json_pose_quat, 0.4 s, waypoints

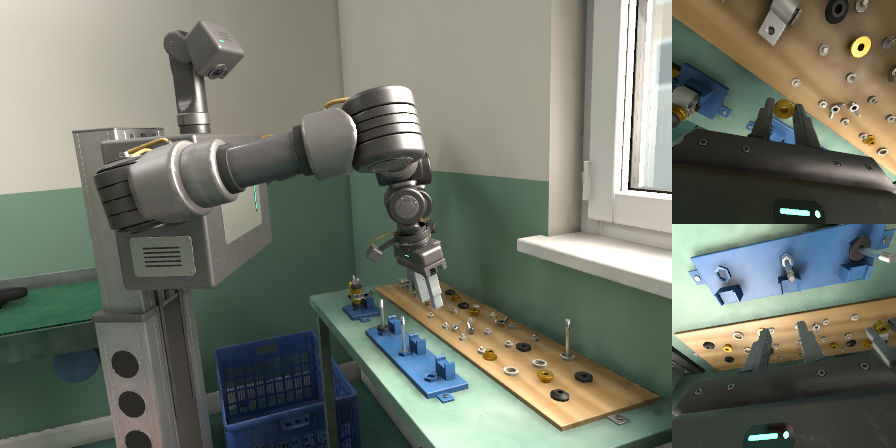R 505 5 121, 21 13 -97, -51 86 0, 37. L 484 194 80, 0 0 -100, 78 -62 0, 27. Base. Camera 481 -899 455, -17 97 -19, 98 16 -7
{"right": {"position": [0.505, 0.005, 0.121], "rotation": [0.118, -0.262, 0.957, 0.034], "gripper": 0.037}, "left": {"position": [0.484, 0.194, 0.080], "rotation": [0.001, -0.901, -0.433, -0.002], "gripper": 0.027}, "base": [0.000, 0.000, 0.000]}

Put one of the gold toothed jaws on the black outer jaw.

{"right": {"position": [0.656, 0.020, 0.064], "rotation": [0.170, -0.118, 0.978, 0.022], "gripper": 0.039}, "left": {"position": [0.413, 0.111, 0.112], "rotation": [0.002, -0.936, -0.351, 0.003], "gripper": 0.000}}
